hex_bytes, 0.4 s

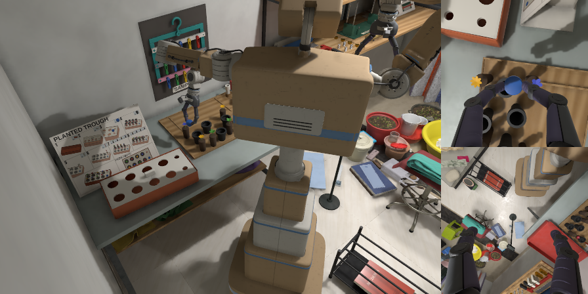R 571 600 1169, 0 100 0, -95 0 31, 126, tips 0 -74 146, 0 74 147. L -211 977 1320, -22 95 -21, -70 -1 71, 25, tips 0 19 145, 0 -22 146. Base. Camera 1127, -4 66 75, 100 5 0

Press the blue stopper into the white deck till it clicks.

800800800800800800000800800800800800800B094FD9A586E7FD6BBEB8800800800800800800800800800
